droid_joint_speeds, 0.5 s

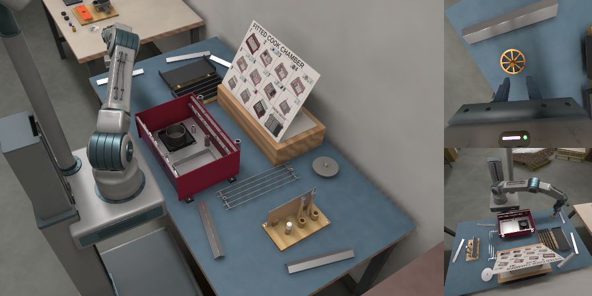R joints -60 65 29 62 -31 59 12, 251 641 90, 1 1 -100, 97 -22 0, 34. Torso joints 542. Base. Camera -10 -899 1252, 30 61 -74, 89 -45 0

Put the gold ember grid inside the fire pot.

[-0.11, 0.19, -0.01, -0.33, 0.01, 0.15, -0.03, 0.69, 0.000, 0.000, 0.000, 0.000]
